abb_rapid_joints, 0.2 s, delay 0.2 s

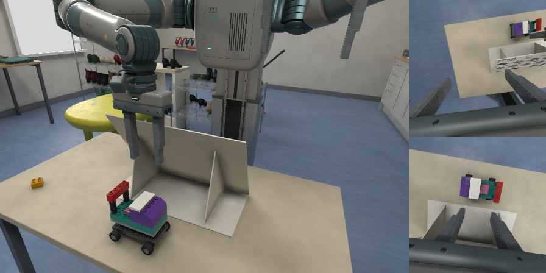R joints 88 17 -100 89 88 -79 -108, 627 -24 952, 1 0 -100, 1 -100 0, 61. L joints 114 50 -94 108 109 -99 58, 550 286 1216, 0 0 -100, 0 -100 0, 128. Torso joints 780. Base. Camera 1050 301 1249, -84 -34 -42, -39 92 3
T_ROB_R: MoveAbsJ [88.1,16.6,-100.0,88.8,87.7,-79.0,-107.9], vmax, fine, tool0;
T_ROB_R: g_MoveTo 60.5;
T_ROB_L: MoveAbsJ [114.2,50.5,-94.5,107.5,108.9,-98.8,58.0], vmax, fine, tool0;
T_ROB_L: g_MoveTo 128.0;
Set_torso [779.8];
Set_base [0.0,0.0,0.0];

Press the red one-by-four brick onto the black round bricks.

T_ROB_R: MoveAbsJ [90.0,19.8,-99.1,96.6,88.7,-80.7,-103.6], vmax, fine, tool0;
T_ROB_L: MoveAbsJ [114.1,50.4,-94.5,107.4,108.8,-98.8,57.8], vmax, fine, tool0;
Set_base [0.1,0.1,0.0];
